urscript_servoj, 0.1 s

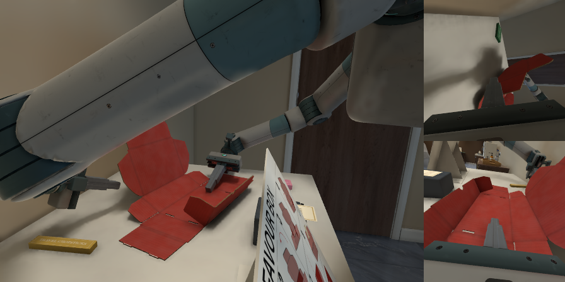R joints 42 40 -70 69 133 -63 74, 553 -136 18, -15 89 -42, 99 17 1, 0. L joints 54 34 -72 54 141 -62 -12, 697 140 85, 5 -92 -40, 2 -40 92, 0. Torso joints 815. Base. Camera 55 575 393, 55 -80 -23, -82 -57 2
servoj([0.7404, 0.6955, -1.2292, 1.2066, 2.3276, -1.0966, 1.2898]) # right
rq_move(255) # right
servoj([0.9389, 0.5863, -1.2651, 0.9363, 2.4668, -1.0789, -0.2010]) # left
rq_move(255) # left
set_torso([0.815])
set_base([0.000, 0.000, 0.0000])

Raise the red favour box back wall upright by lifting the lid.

servoj([0.7422, 0.6915, -1.2558, 1.2041, 2.2882, -1.0718, 1.3101]) # right
servoj([0.9233, 0.4647, -1.2255, 0.8186, 2.4193, -1.1327, -0.2385]) # left
set_torso([0.813])
set_base([0.000, 0.000, -0.0005])
